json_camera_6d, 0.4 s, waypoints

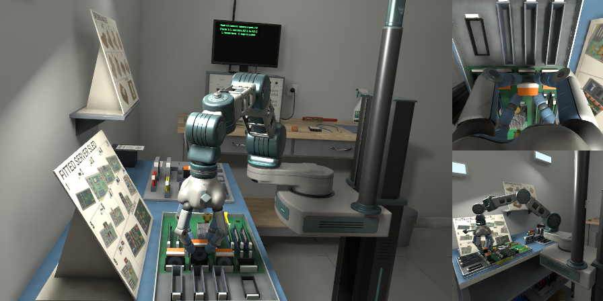R -60 209 935, -6 97 22, -78 -19 60, 37, tips 0 -28 156, 29 0 157, 0 28 157, -29 0 156. Base. Camera 486, 7 -97 -22
{"arm": {"position": [-0.060, 0.209, 0.935], "rotation": [-0.622, 0.137, -0.771, -0.781, -0.189, 0.596], "gripper": 0.037, "thumb": [0.000, -0.028, 0.156], "index": [0.029, 0.000, 0.157], "middle": [0.000, 0.028, 0.157], "ring": [-0.029, 0.000, 0.156]}, "base": [0.000, 0.000, 0.000]}

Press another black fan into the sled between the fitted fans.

{"arm": {"position": [-0.059, 0.212, 0.935], "rotation": [-0.634, 0.125, -0.763, -0.770, -0.188, 0.609], "gripper": 0.023, "thumb": [0.000, -0.007, 0.145], "index": [-0.006, 0.000, 0.137], "middle": [0.000, -0.007, 0.137], "ring": [0.005, 0.000, 0.138]}, "base": [0.000, 0.000, 0.000]}
